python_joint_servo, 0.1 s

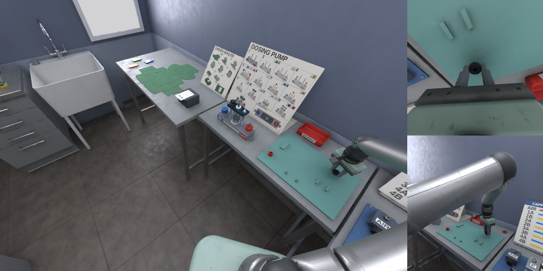R joints 65 61 52 88 -63 54 -115, 550 -345 39, 8 -12 -99, 85 53 0, 28. Torso joints 576. Base. Camera 9 169 729, 65 17 -74, 25 -97 0
arm.servo_j([1.129, 1.071, 0.899, 1.530, -1.094, 0.951, -2.002])
arm.gripper.move(0.028)
torso.move(0.576)
base.move(0.000, 0.000, 0.000)

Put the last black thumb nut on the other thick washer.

arm.servo_j([1.104, 1.036, 0.951, 1.552, -1.083, 0.993, -1.993])
arm.gripper.move(0.024)
